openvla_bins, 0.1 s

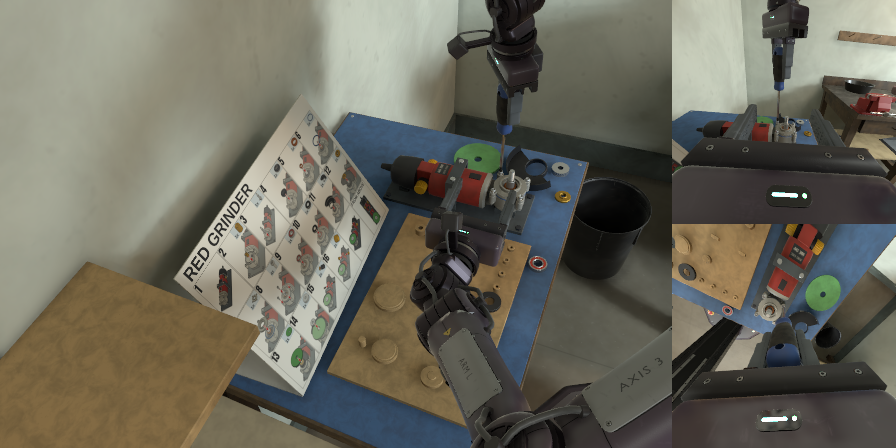R 298 -196 1022, 18 64 75, -14 -74 66, 33. L 235 -49 947, 43 -72 55, 90 26 -36, 75. Base. Camera 898, -12 -65 -75

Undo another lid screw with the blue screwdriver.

128 128 128 123 99 94 1 128 128 128 128 128 128 175 128 128 128
